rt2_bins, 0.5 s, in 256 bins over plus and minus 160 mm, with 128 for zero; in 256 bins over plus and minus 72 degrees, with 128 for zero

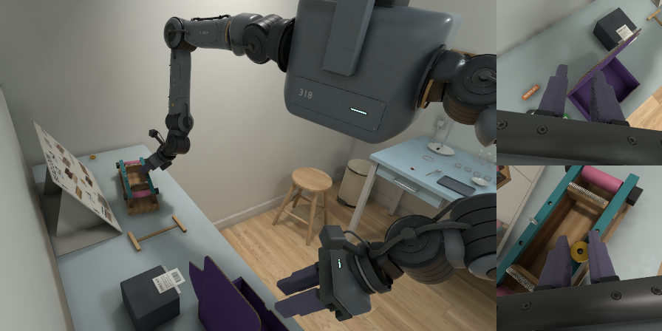R 176 -643 95, 22 -67 -71, -95 -31 0, 24. L 446 149 349, 35 -61 -71, -86 -50 0, 30. Base. Camera 745 262 765, -69 -50 -52, -64 76 10

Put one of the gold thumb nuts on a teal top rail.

0 128 128 128 128 128 128 164 128 128 128 128 128 128 175 128 128 128
